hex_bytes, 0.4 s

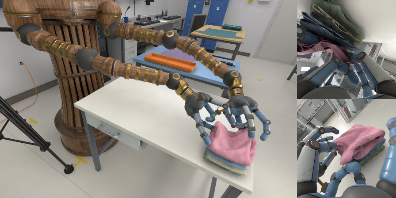R 332 442 460, 69 42 -59, -41 90 17, 45, tips 0 -54 179, 139 0 161, 4 10 180, 26 0 113. L 423 443 412, -1 47 -89, 33 84 44, 39, tips 0 9 179, -26 0 113, 0 -49 179, -52 0 179. Base. Camera 1231, 4 57 82, 100 -6 0

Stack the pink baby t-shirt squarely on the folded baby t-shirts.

80083A7A3800800800BFF80080080080080080077F8498028008008007E38487A5800800800CC2800800800800800800800800800800800800800800800
